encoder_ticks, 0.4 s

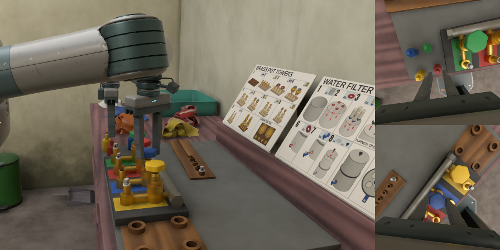R joints 105 35 -101 118 -80 82 -39, 517 -133 956, 1 0 -100, -87 -50 -1, 50. L joints 93 45 -89 134 94 -91 -94, 440 183 931, 0 0 -100, -5 -100 0, 32. Torso joints 650. Base. Camera 344 -1045 1277, 29 92 -25, 96 -29 4
3248,2448,895,3393,1133,2978,1608,50,3106,2559,1040,3567,3117,1012,976,32,650,0,0,2048

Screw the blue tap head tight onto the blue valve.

3284,2438,848,3390,1152,2944,2305,40,3106,2559,1040,3567,3117,1012,976,32,650,0,0,2048
